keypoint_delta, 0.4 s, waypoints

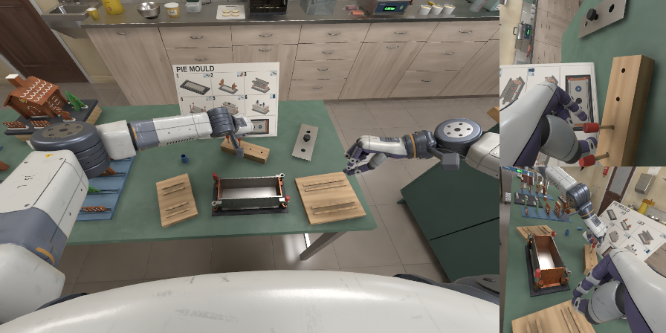R 279 447 303, -44 88 -17, -78 -28 56, 0, tips 15 37 124, 19 48 125, 6 44 68, -10 41 61, -21 40 55. L -41 551 532, -25 88 39, -84 0 -54, 15, tips 15 -25 125, 15 -68 126, 6 -43 74, -10 -40 66, -22 -39 59. Base. Head -3 55. Camera 645, 0 82 57, 100 0 0

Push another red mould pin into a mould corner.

R500500500t500504499i499502500m500500501r500500500l501500501 L501506500510500506490500493t500492500i500510500m500499500r500500500l500500500 B500500500 E500500
